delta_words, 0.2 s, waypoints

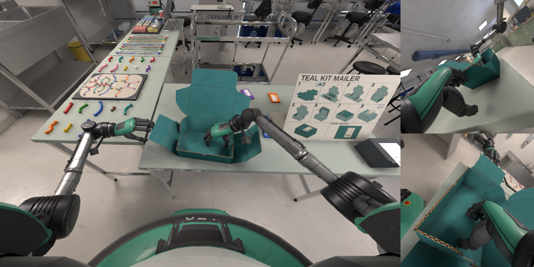R 78 545 326, -1 100 -7, -99 0 16, 62, tips 15 7 125, 21 85 126, 4 85 125, -12 86 122, -27 88 109. L -234 503 351, 69 71 12, -70 70 -11, 65, tips 15 -7 124, 21 -87 125, 4 -87 125, -13 -88 121, -28 -89 109. Base. Head 0 50. Camera 1343, 0 81 59, 100 0 0

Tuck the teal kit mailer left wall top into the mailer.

R right 1 down 10 tipaway 0 open 1t500500500i500500500m500501500r500500500l500500501 L right 1 up 2 away 2 ccw 2 tipright 5 open 1t500500500i500500500m500500500r500500500l500500500 B500500500
